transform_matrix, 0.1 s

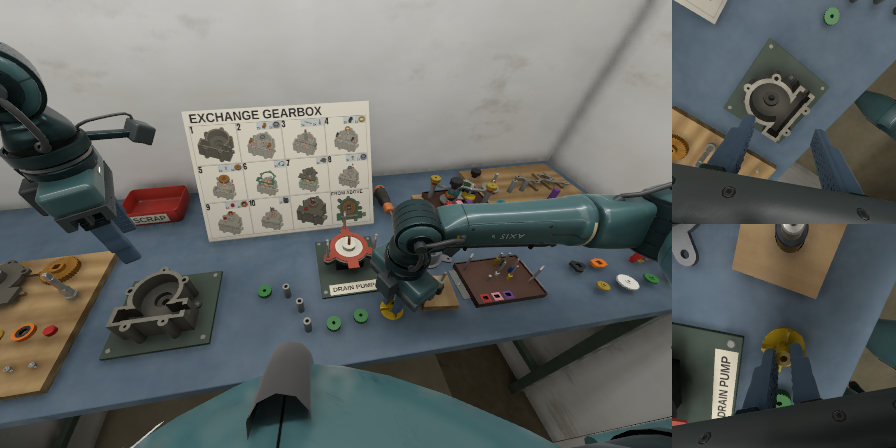R 345 -160 886, -1 0 -100, -90 -43 1, 14. L 405 248 1073, 1 0 -100, -91 -42 0, 58. Base. Head -9 45. Camera 110 -12 1353, 70 -11 -70, -15 -99 0
right matrix: 0.434 -0.901 -0.007 0.345 -0.901 -0.434 0.000 -0.160 -0.003 0.006 -1.000 0.886; gripper: 0.014
left matrix: 0.420 -0.908 0.007 0.405 -0.908 -0.420 -0.003 0.248 0.006 -0.005 -1.000 1.073; gripper: 0.058
base: 0.000 0.000 0.000
head: -0.149 0.780

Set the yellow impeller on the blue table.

right matrix: 0.433 -0.901 -0.015 0.346 -0.901 -0.433 0.001 -0.160 -0.008 0.013 -1.000 0.885; gripper: 0.033
left matrix: 0.420 -0.908 0.006 0.406 -0.908 -0.420 -0.004 0.248 0.006 -0.004 -1.000 1.073
